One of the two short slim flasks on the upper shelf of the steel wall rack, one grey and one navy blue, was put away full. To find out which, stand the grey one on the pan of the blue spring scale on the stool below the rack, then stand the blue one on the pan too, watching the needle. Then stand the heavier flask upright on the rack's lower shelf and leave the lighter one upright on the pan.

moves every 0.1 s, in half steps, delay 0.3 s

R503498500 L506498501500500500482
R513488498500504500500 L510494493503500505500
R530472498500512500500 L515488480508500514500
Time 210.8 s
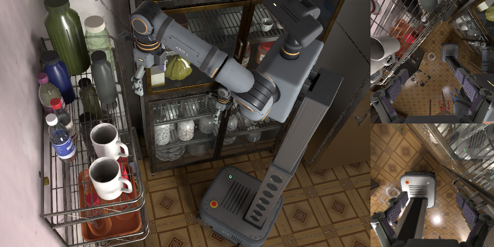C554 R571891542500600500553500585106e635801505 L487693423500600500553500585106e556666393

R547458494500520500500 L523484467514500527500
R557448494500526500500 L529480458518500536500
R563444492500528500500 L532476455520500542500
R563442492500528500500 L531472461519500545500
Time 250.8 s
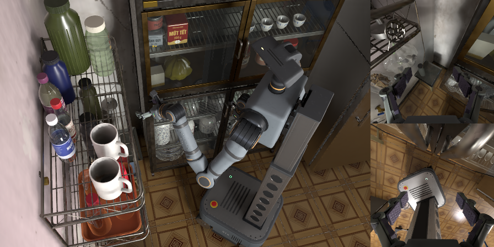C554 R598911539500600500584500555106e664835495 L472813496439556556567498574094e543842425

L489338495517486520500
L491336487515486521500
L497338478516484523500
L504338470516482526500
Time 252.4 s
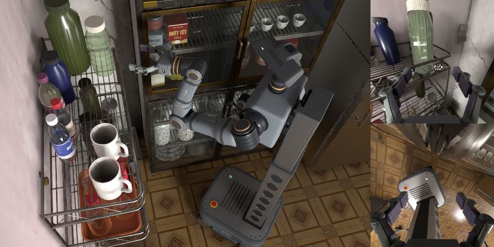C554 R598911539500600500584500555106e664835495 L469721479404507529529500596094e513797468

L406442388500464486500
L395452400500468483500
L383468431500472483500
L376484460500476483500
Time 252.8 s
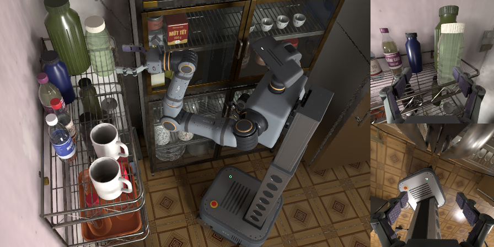C554 R598911539500600500584500555106e664835495 L457708461401508508508500600094e504784456

L382500488501482487500
L396510505500486493500
L428512509
hold
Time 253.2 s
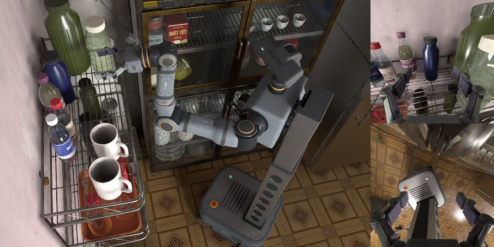C554 R598911539500600500584500555106e664835495 L440702448402517492492500600094e501773450

hold
hold
hold
hold
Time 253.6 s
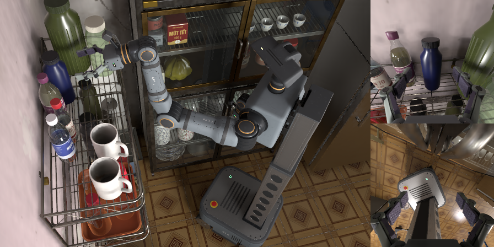C554 R598911539500600500584500555106e664835495 L427703449403521486486500599094e502769450

hold
L475504496
L449510490
L424516485
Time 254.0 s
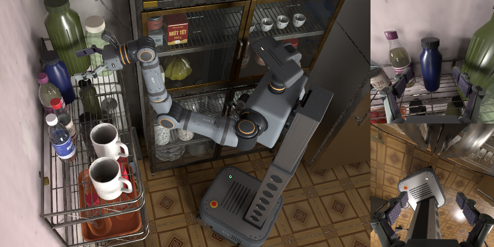C554 R598911539500600500584500555106e664835495 L426704449403521486486500599094e502770450

L415518484
L423516488
L437512491500500500460
L461506496501500502460
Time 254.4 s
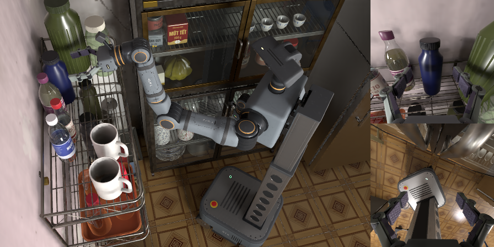C554 R598911539500600500584500555106e664835495 L420705448403521486486500599094e501769449

L479502498501500502460
L494498499501502502460
L500498500500502500460
L504498502500502500460
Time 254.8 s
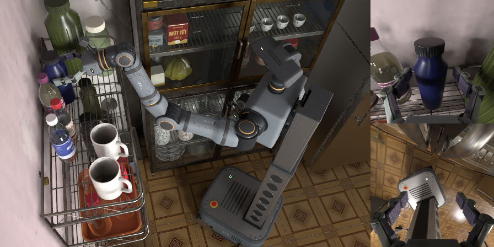C554 R598911539500600500584500555106e664835495 L408708446403521486486500599093e501767446

L502498503500500500490
L502498503498500501490
L502498503500500500490
hold
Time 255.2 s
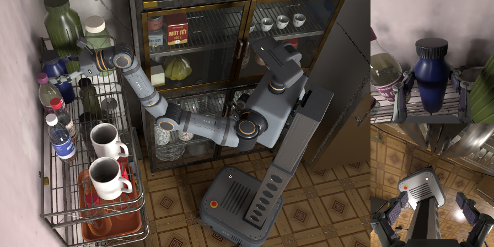C554 R598911539500600500584500555106e664835495 L407708446403521487486500599069e501767446

hold
hold
hold
L502474503
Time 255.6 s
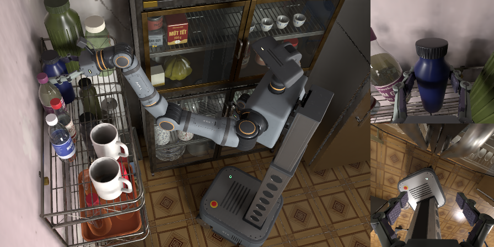C554 R598911539500600500584500555106e664835495 L407708446403521487486500599069e501767446

L502450503
L504416502
L510390500500500503500
L516382498
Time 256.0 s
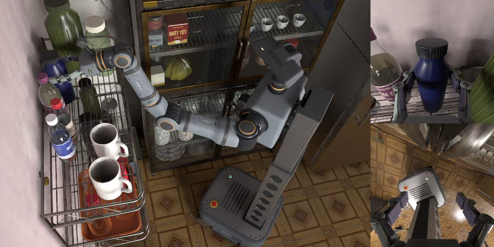C554 R598911539500600500584500555106e664835495 L407708446403521487486500599069e501766446

L519396499
L514426500
hold
hold
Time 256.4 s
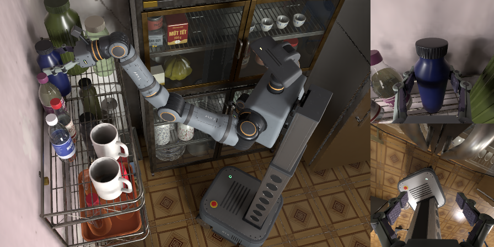C554 R598911539500600500584500555106e664835495 L406696446403522486486500599069e504752448

hold
hold
hold
hold
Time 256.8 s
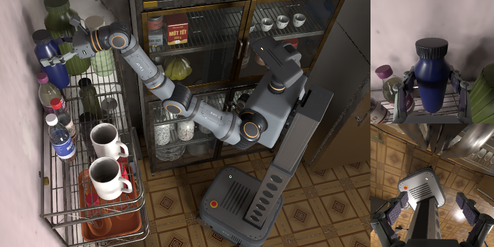C554 R598911539500600500584500555106e664835495 L406688446403522487486500599069e508742447

hold
L508492501
L511492502
L514490502
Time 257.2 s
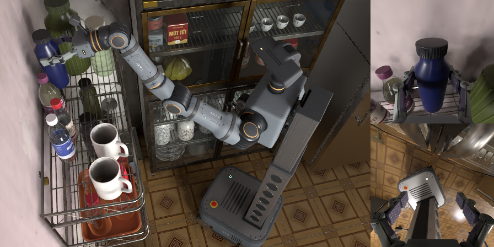C554 R598911539500600500584500555106e664835495 L406688446403521487486500599069e508742447

hold
hold
hold
hold
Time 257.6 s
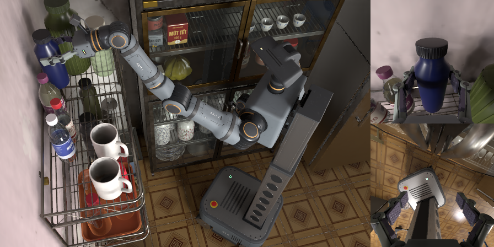C554 R598911539500600500584500555106e664835495 L407688446403521487486500599069e508742447

hold
L535486505
L567476509500504500500
L605466517500506500500
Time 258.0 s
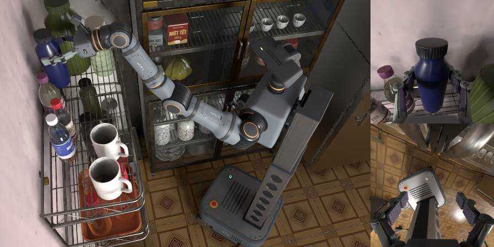C554 R598911539500600500584500555106e664835495 L407687446403521487486500599069e508742447

L631462523500508500500
L643462526500510503500
L648466530498510501500
L646472537498512501500
